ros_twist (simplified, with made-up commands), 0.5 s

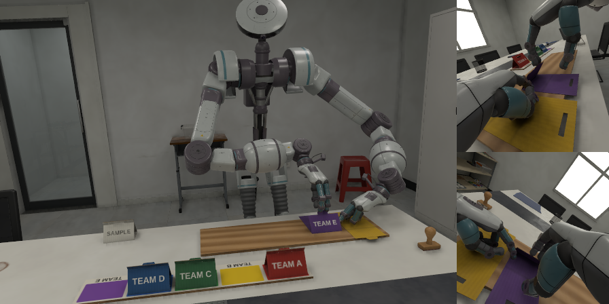R 492 89 83, 22 -1 -98, 97 -6 22, 58, tips 21 19 154, 30 97 155, 5 97 155. L 518 199 -6, -13 -42 -90, -58 77 -28, 0, tips 44 -96 117, 40 -136 150, 7 -50 80. Base. Camera 1549 -427 564, -97 15 -21, 16 99 -6

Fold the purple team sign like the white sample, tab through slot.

right_twist: {linear: {x: -0.021, y: 0.001, z: -0.033}, angular: {x: 0.00, y: -0.13, z: 0.00}}
right_gripper: {position: 0.058}
right_thumb: {thumb_x: 0.000, thumb_y: 0.000, thumb_z: 0.000}
right_index: {index_x: 0.000, index_y: 0.003, index_z: 0.000}
right_middle: {middle_x: 0.000, middle_y: 0.000, middle_z: 0.000}
left_twist: {linear: {x: 0.000, y: 0.000, z: 0.000}, angular: {x: 0.00, y: 0.00, z: 0.00}}
left_gripper: {position: 0.000}
left_thumb: {thumb_x: 0.000, thumb_y: 0.000, thumb_z: 0.000}
left_index: {index_x: 0.000, index_y: 0.000, index_z: 0.000}
left_middle: {middle_x: 0.000, middle_y: 0.000, middle_z: 0.000}
cmd_vel: {linear: {x: 0.000, y: 0.000}, angular: {z: 0.000}}
